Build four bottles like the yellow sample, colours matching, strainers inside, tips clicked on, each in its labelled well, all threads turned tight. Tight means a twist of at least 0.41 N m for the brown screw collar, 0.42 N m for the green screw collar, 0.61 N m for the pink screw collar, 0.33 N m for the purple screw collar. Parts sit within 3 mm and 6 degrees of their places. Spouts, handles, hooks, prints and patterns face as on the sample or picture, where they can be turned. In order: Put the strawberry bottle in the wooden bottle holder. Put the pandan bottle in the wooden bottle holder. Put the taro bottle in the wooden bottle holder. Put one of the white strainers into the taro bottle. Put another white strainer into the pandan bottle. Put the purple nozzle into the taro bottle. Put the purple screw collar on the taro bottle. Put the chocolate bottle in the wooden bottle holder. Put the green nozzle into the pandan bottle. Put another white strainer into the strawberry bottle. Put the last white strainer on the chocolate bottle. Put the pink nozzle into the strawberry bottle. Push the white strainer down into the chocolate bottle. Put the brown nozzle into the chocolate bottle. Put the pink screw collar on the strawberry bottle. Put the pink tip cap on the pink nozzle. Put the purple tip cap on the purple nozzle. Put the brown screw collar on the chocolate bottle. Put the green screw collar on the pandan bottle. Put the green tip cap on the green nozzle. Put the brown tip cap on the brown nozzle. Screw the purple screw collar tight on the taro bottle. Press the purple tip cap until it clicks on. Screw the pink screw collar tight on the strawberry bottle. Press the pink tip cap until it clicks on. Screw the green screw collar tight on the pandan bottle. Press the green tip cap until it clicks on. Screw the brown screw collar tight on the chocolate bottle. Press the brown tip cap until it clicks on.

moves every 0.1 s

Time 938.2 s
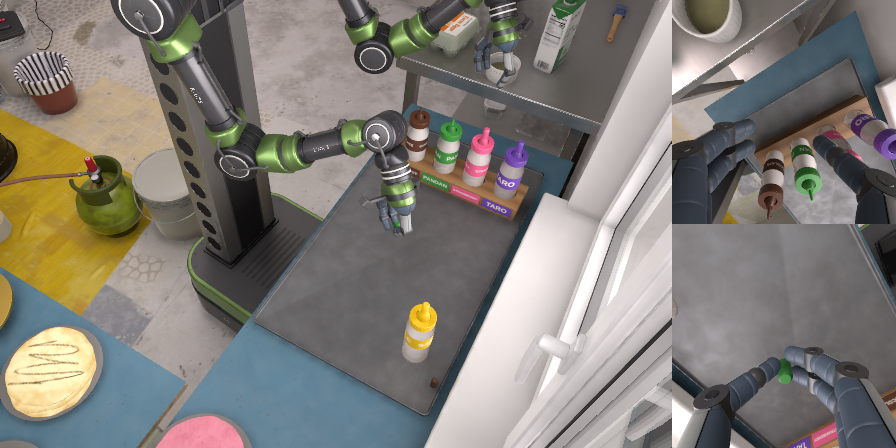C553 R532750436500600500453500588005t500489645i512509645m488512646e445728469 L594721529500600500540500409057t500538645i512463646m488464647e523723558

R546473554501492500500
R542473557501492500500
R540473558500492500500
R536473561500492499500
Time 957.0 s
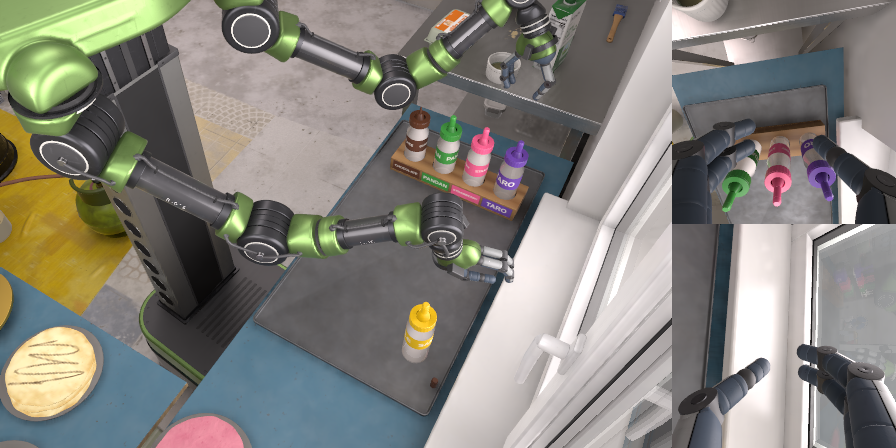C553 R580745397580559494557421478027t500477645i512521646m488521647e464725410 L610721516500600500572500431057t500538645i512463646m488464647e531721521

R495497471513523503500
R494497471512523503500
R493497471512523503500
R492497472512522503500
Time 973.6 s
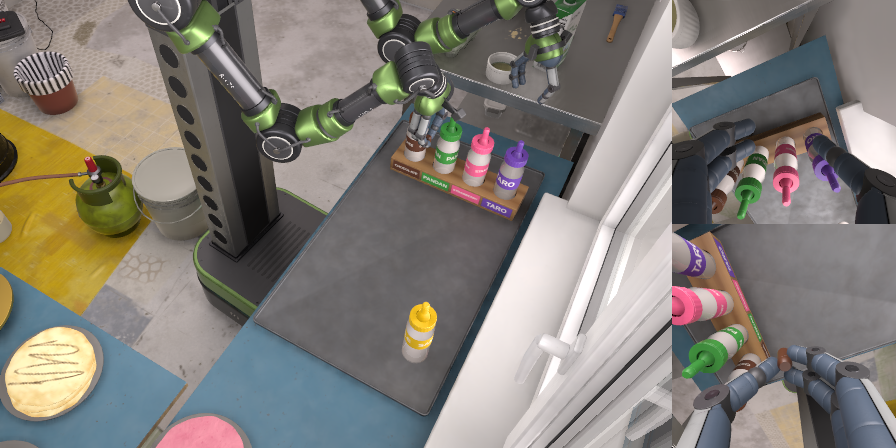C553 R549725478500600500428500430004t500488645i512512647m488507645e468721476 L614721513500600500554500416057t500538645i512463646m488464647e538715553

R489499483 L489499482 B499515500
R490500483 L489499484 B499515500
R490500485 L489499485 B499514500
R490499485 L490499485 B498513500
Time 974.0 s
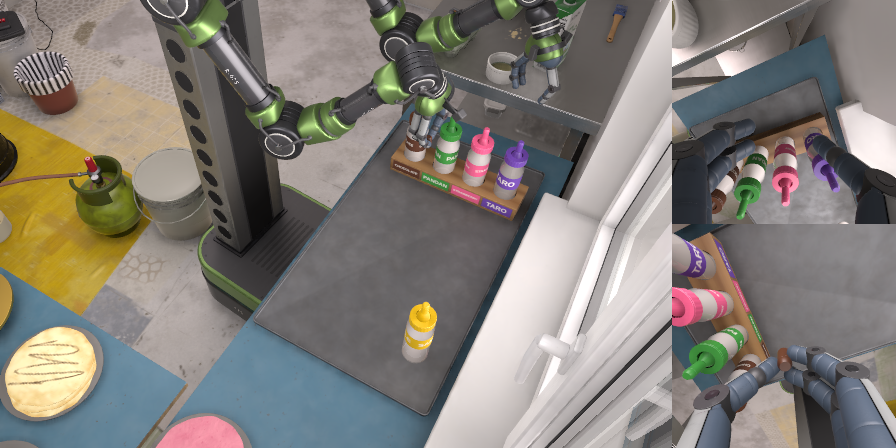C553 R550725478500600500428500430004t500488645i512512647m488507645e469721479 L614721513500600500554500416057t500538645i512463646m488464647e540715556

R490499486 L490499486 B498512501
R490499486 L490498486 B499512500
R491500487 L490499487 B499512500
R492500487 L492499487 B499511500
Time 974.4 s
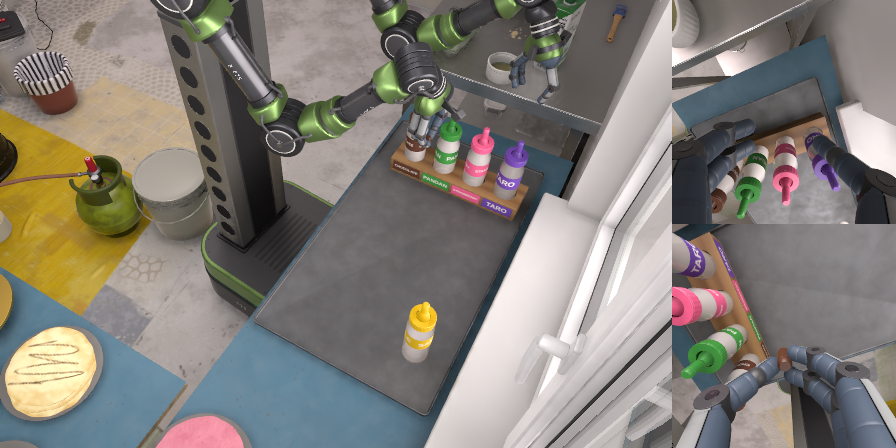C553 R549725478500600500428500430004t500488645i512512647m488507645e470722482 L614721513500600500554500416057t500538645i512463646m488464647e541715559

R493500488 L492500488 B499510500
R492499489 L492499489 B499509500
R492499489 L493499490 B499509500
R493499491 L493499490 B499508500
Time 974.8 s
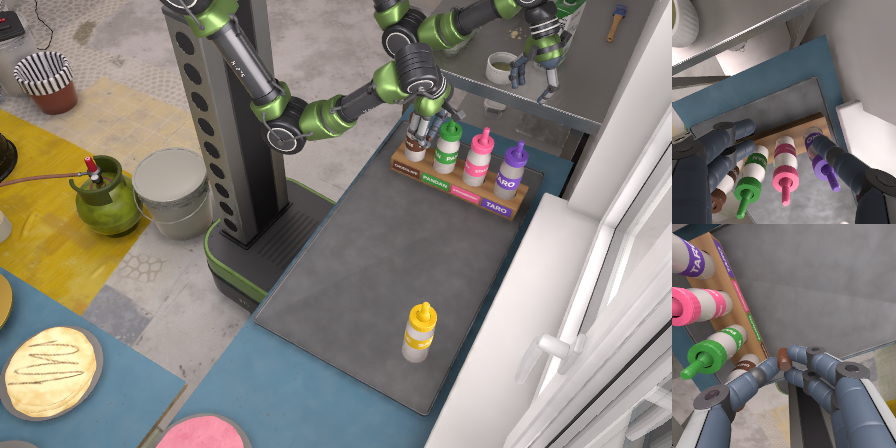C553 R549725477500600500428500430004t500488645i512512647m488507645e471722484 L613721513500600500554500416057t500538645i512463646m488464647e542715561

R494499492 L494499491 B500508500
R495499492 L494499492 B499507500
R495499493 L495499493 B499506500
R495499494 L495499494 B499505500
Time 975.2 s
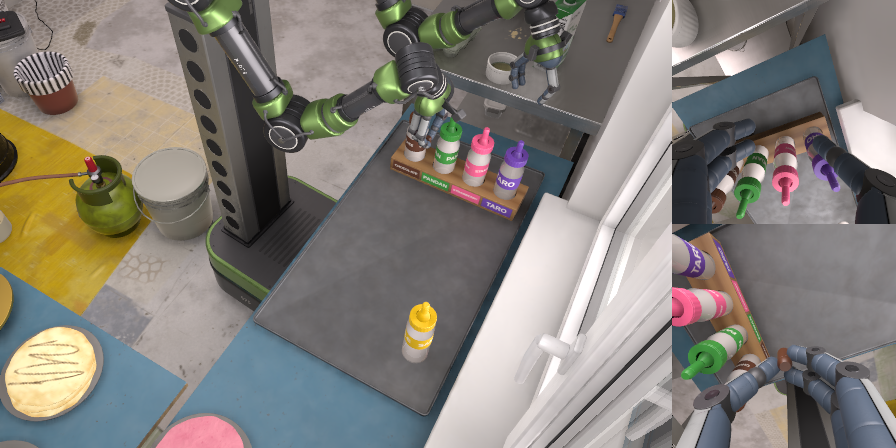C553 R550725477500600500428500430004t500488645i512512647m488507645e472722486 L614721513500600500554500416057t500538645i512463646m488464647e543715562

R495499495 L495498495 B500505500
R496500495 L496499495 B500504500
R497500496 L497499496 B500503500
R497500497
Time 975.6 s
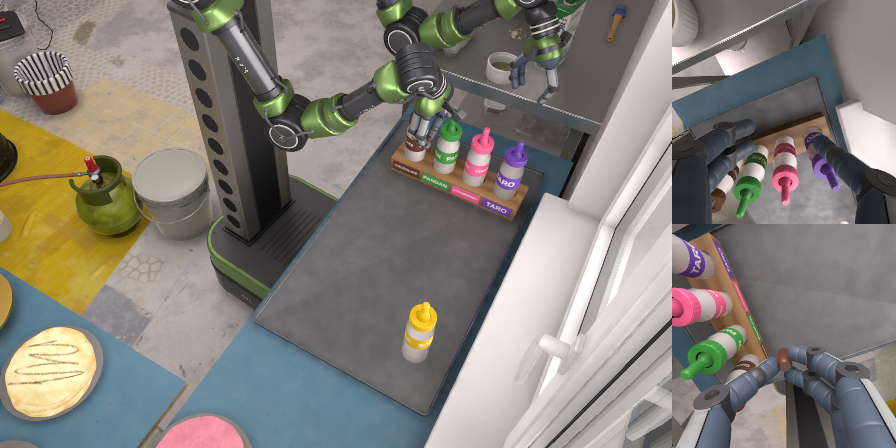C553 R549725477500600500428500430004t500488645i512512647m488507645e472723487 L613721513500600500554500416057t500538645i512463646m488464647e543715563

B500502500
L498499499
hold
hold
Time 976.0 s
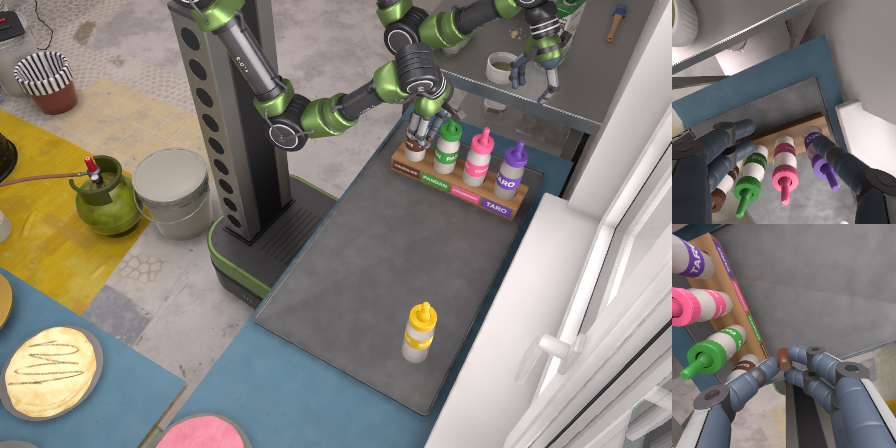C553 R549725477500600500428500430004t500488645i512512647m488507645e472723487 L613721513500600500554500416057t500538645i512463646m488464647e544715563

hold
R499500506
R499500514
R499500529
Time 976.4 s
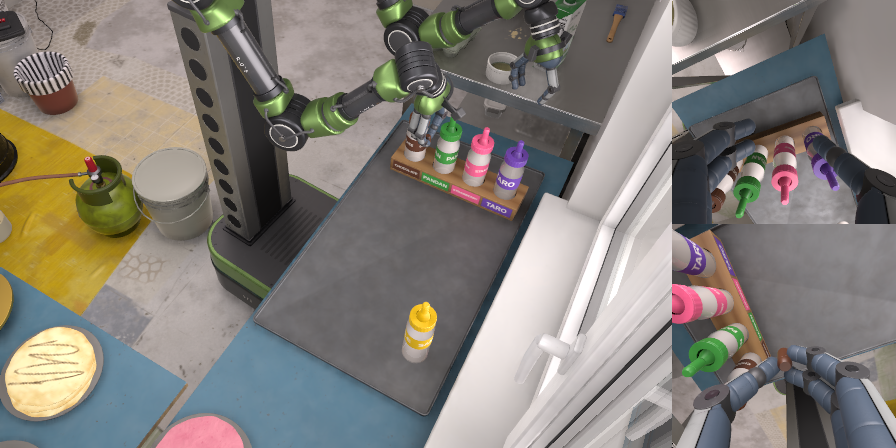C553 R549725479500600500428500430004t500488645i512512647m488507645e472723488 L613721512500600500554500416057t500538645i512463646m488464647e544715563

R498500543
R498501558
R499502567
R499502568
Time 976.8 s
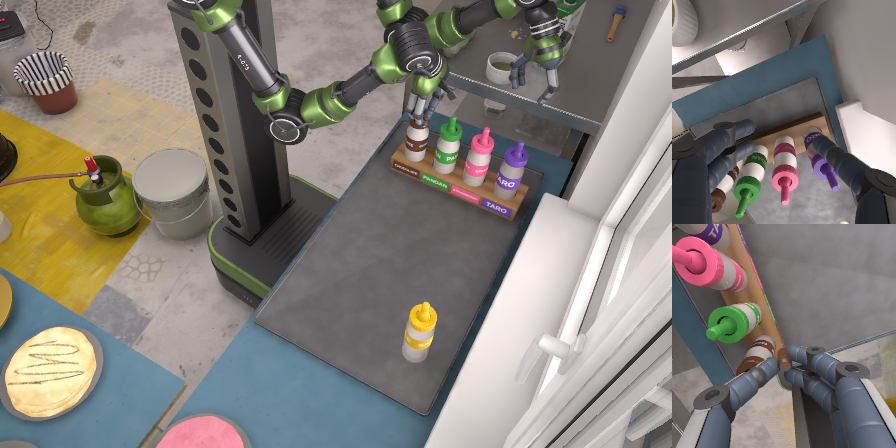C553 R549726494500600500428500430004t500488645i512512647m488507645e470724494 L613721512500600500554500416057t500538645i512463646m488464647e544715563

R499502563
R498501548
R498500533
R498500518
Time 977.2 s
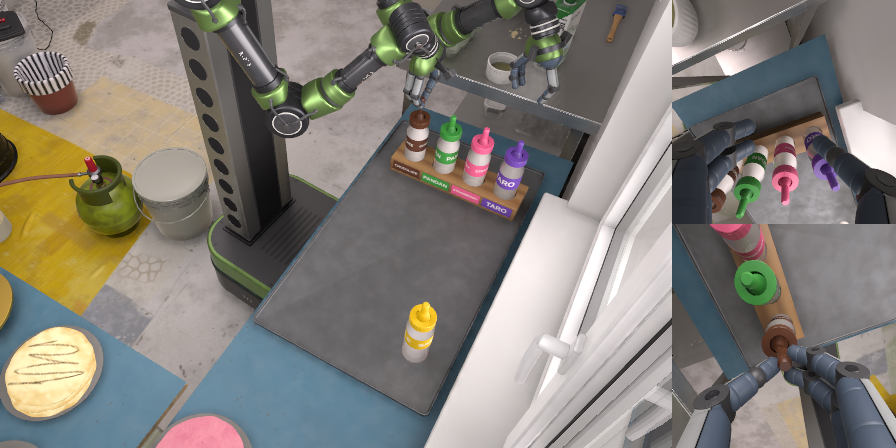C553 R549726512500600500428500430004t500488645i512512647m488507645e469725500 L613721513500600500554500416057t500538645i512463646m488464647e544715563

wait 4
R499499500
hold
R499499499
hold
hold
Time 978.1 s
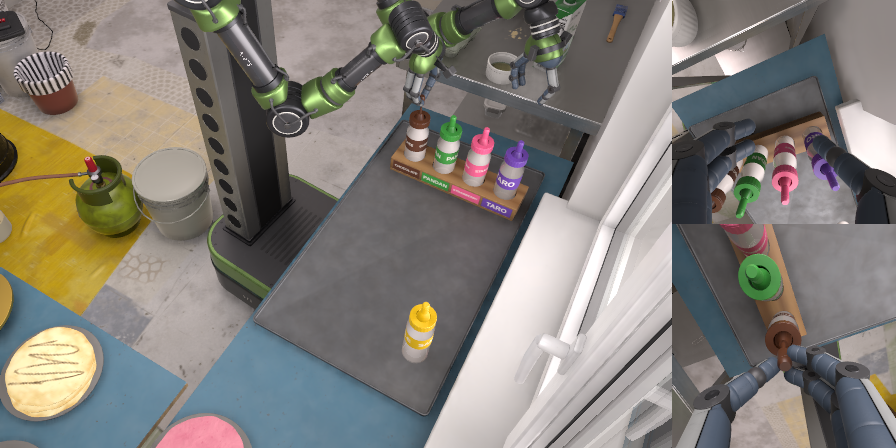C553 R549726514500600500428500430004t500488645i512512647m488507645e469725501 L613721512500600500554500416057t500538645i512463646m488464647e544715563

R499501500500500502500
R500503500499500503500
R500506501499500504500
R500509501499500504500
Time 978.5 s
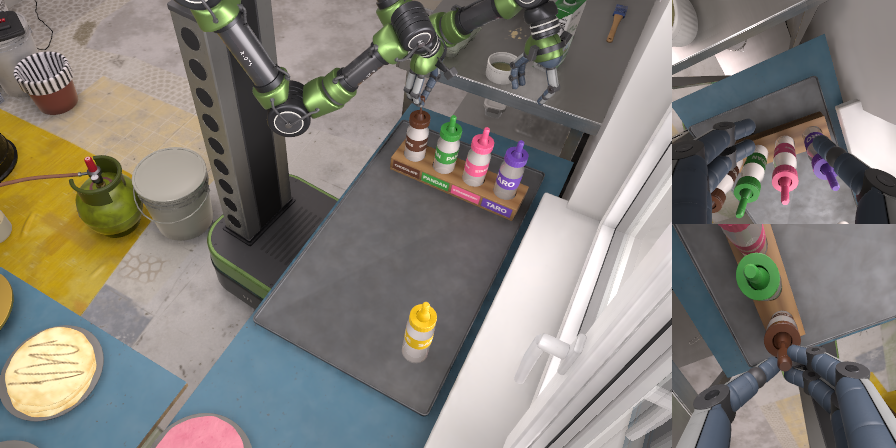C553 R550727514498600500428498430004t500488645i512512647m488507645e470724501 L613721512500600500554500416057t500538645i512463646m488464647e544715563

R500512500
R499514500
R499513500
R498509500t500502499i500496498
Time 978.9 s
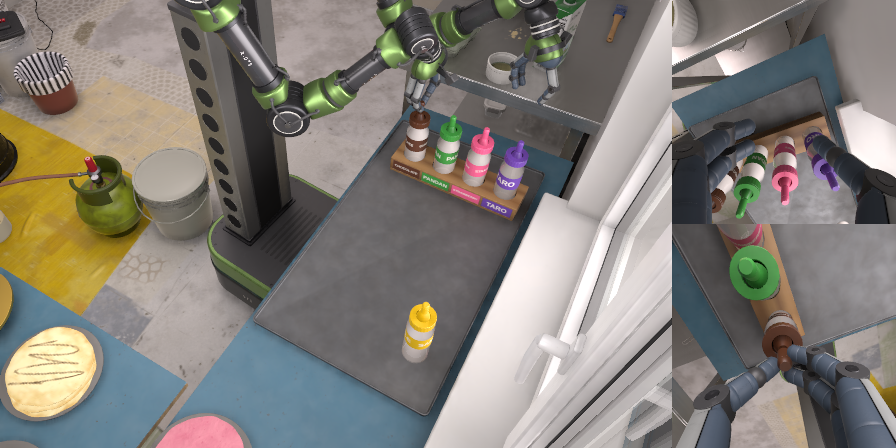C553 R550731514495600499429496430004t500488645i512512647m488507645e469725501 L613721512500600500554500416057t500538645i512463646m488464647e544715563

R499505500t500501500i500499500
Rt500499500i500501500m500501500
R499500500499501500500t500498500i500502500m500503500
Rt500496500i500503500m500504500
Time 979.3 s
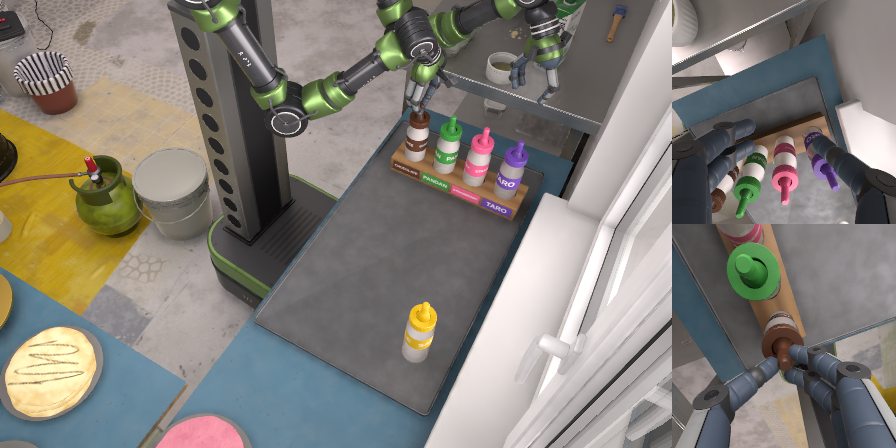C553 R550733514495600499429496430006t500487645i512513647m488507645e469725501 L613721512500600500554500416057t500538645i512463646m488464647e544715563

R498497500t500495500i500504500m500505500
R498494500t500493500i500506500m500510501
R498487500501500499500m500509501
R499481500i500504500m500508501
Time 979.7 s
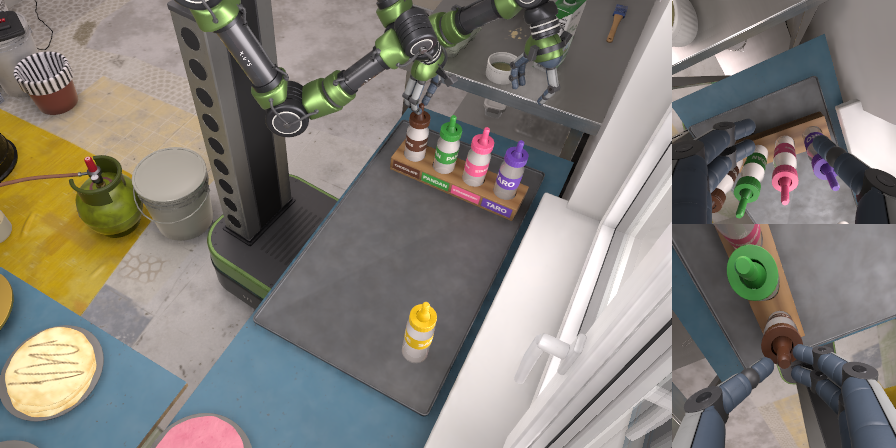C553 R550731514495600498428495431020t500480645i512518647m488516646e469725501 L613721512500600500554500416057t500538645i512463646m488464647e544715563

R499475500501500498500
R499474499501500497500
R498477499501500497500
R498483500501500497500
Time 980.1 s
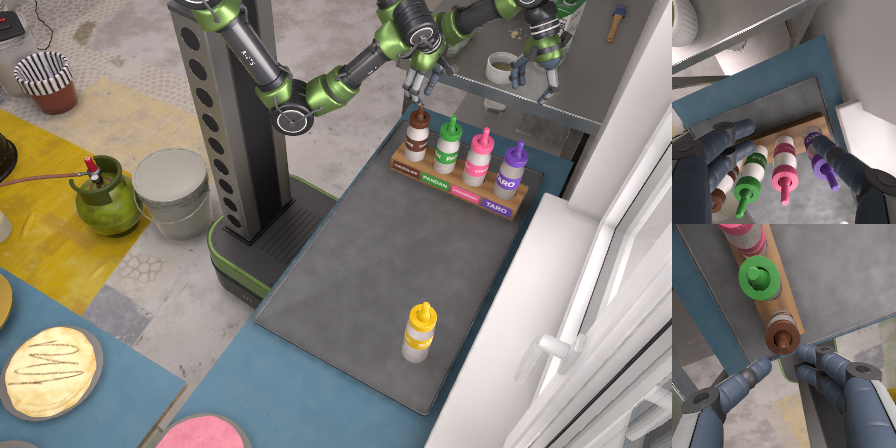C553 R550724514498600500428498431024t500479645i512520647m488520646e472724501 L614721512500600500554500416057t500538645i512463646m488464647e544715563

R498490500
hold
hold
R499499500
hold
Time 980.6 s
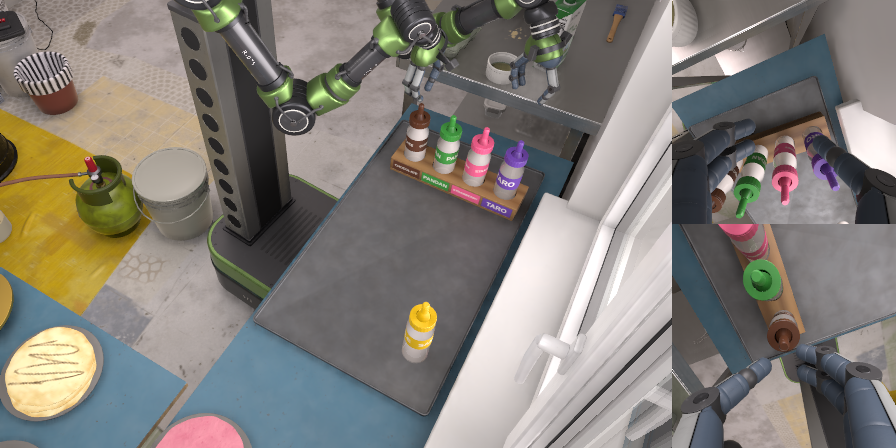C553 R550721514499600500428500431024t500479645i512520647m488520646e473723501 L613721512500600500554500416057t500538645i512463646m488464647e544715563

hold
R500499498501501500500t500491500i500509500m500509500 L497500495t500502500i500498500m500498500
R501498496503503500500t500483500i500517500m500517500 L495501488
R504497491506506500500t500481500i500518500m500519500 L492502475500501500500
R507496485510509500500t500487500 L489504462500502500500
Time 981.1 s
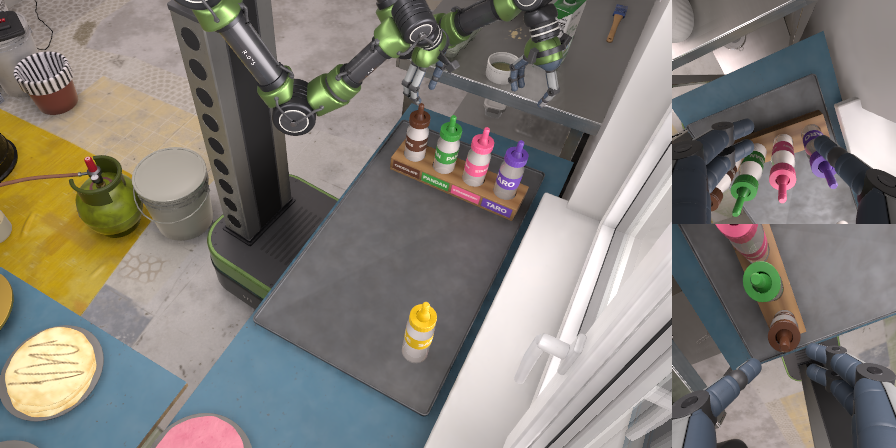C553 R550721513499600503426501433050t500465645i512533647m488533647e473723500 L613721510500600500554500416060t500539645i512462646m488462647e543715562

R511497478514512500500m500507500 L485506448500503500500
R515498472517514501500 L482508439500503499500
R517501468519516501500 L482507439500503499500
R518504465520516502500 L483507445500503499500
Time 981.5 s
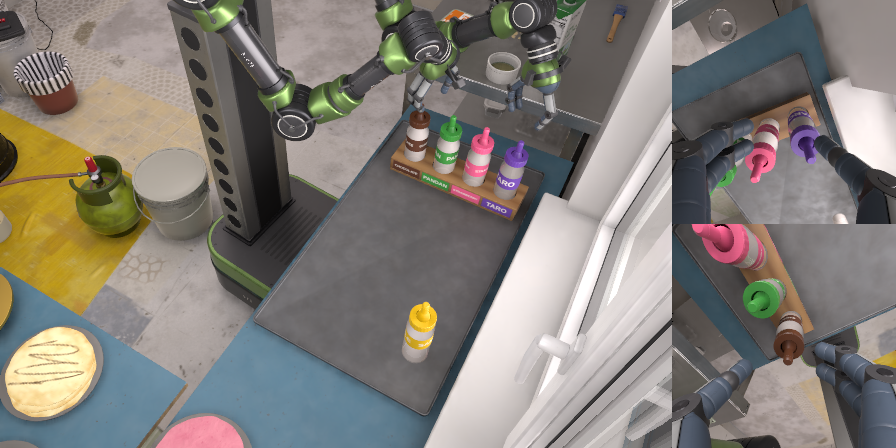C553 R555720505500598520417511445063t500459645i512539647m488539647e474722495 L608724492500600500551501414061t500539645i512462646m488462647e542713554

R519509462520517502500 L487505458
R520514461520516502500 L491503472
R521519460520517501500 L494501485499501500500
R522523460520517501500
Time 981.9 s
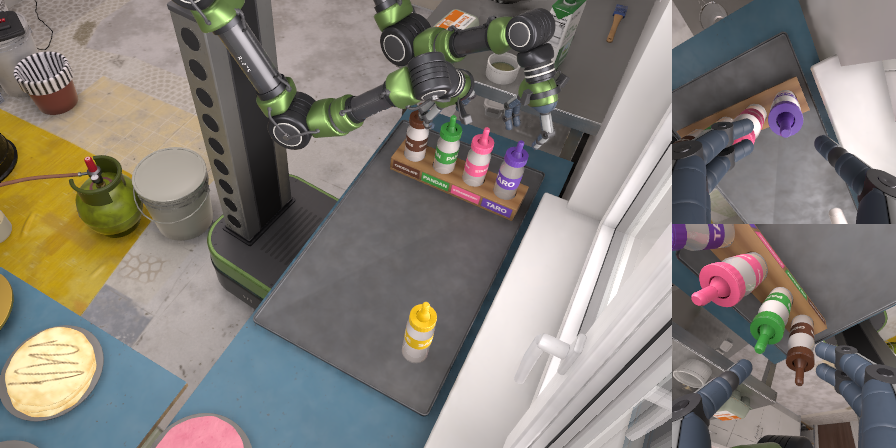C553 R561723495502592539409518462063t500459645i512539647m488539647e474722487 L605725481500600501549501413061t500539645i512462646m488462647e541710548

R522527460520517501500 L498500498
R522530462520516501500
R522532464520516501500
R522533467520517501500
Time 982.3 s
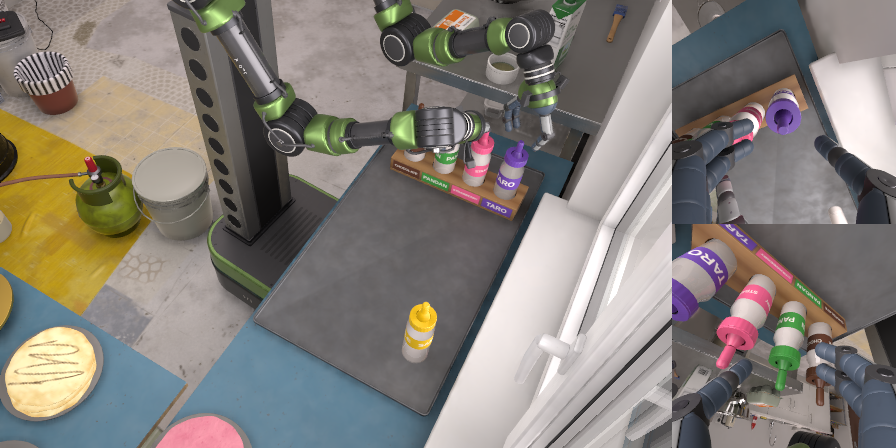C553 R570733481511579560404523487063t500459645i512539647m488539647e473721481 L605725480500600500549500413061t500539645i512462646m488462647e541710548

R523533470520517502500
R523531474519518502500
R523529476519518502500
R523528479519518502500
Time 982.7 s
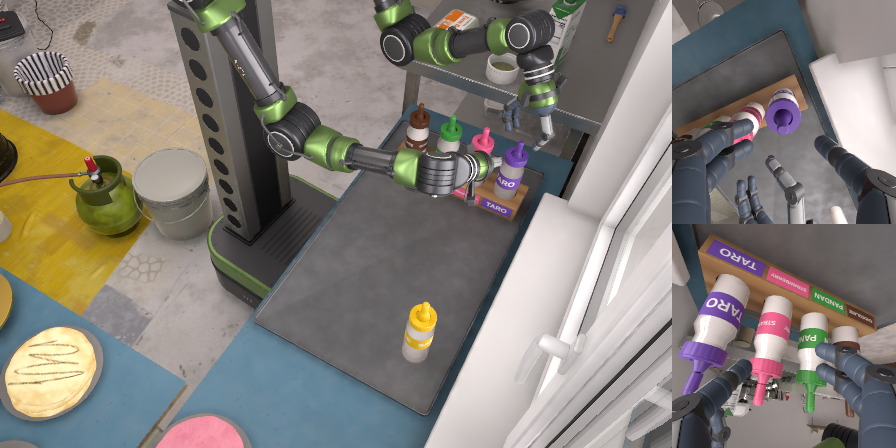C553 R578743472522565573403521510063t500459645i512539647m488539647e474720477 L605725480500600500549500413061t500539645i512462646m488462647e541710548

R524525481519518502500
R524522483519518503500
R524519485519518503500
R524517487518517504500
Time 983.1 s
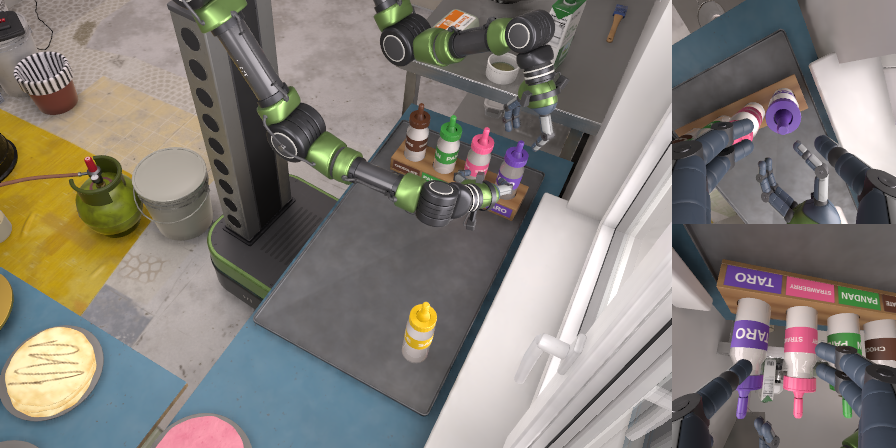C553 R586751467535549580406513533063t500459645i512539647m488539647e476717474 L605725480500600500549500413061t500539645i512462646m488462647e541710548

R522513489516516503500
R519510491514514503500
R514506494511510502500
R509504496507507502500
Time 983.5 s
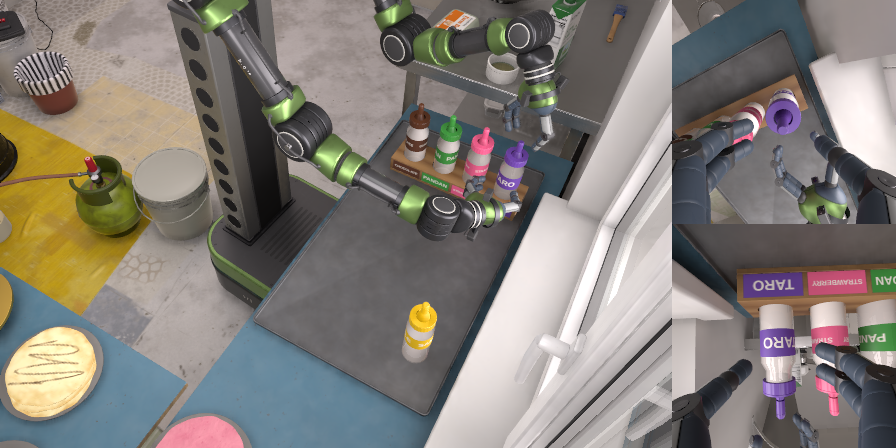C553 R593755463546536581413503549063t500459645i512539647m488539647e480714471 L605725480500600500549500413061t500539645i512462646m488462647e541710548

R505501498
hold
hold
hold
hold
